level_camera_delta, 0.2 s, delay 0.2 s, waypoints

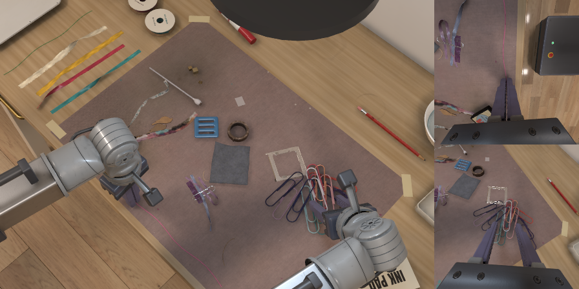R 208 988 384, -12 81 58, 98 0 21, 40. L -157 1033 411, 0 100 0, -64 0 -76, 2. Camera 1046, 0 89 46, 100 -1 0

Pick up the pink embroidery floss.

R500497501500500500500 L501497500499500499504
